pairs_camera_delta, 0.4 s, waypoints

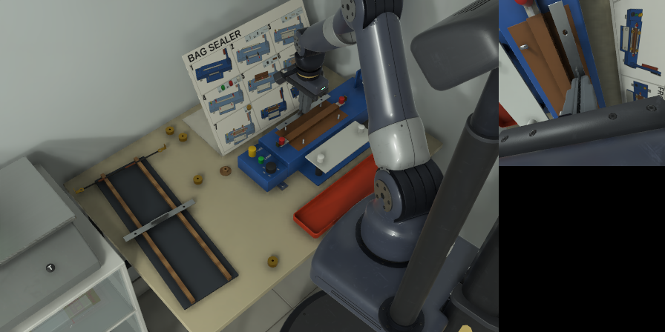R 152 -162 1555, 0 65 76, -67 -57 49, 2. Base. Camera 1185, 0 -65 -76

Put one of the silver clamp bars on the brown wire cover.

position x=+0 y=+7 z=+9 rotation rx=+0.5 ry=+0.1 rz=-0.7 grip=-2 | base forward=+0 left=+0 turn_left=+0.0
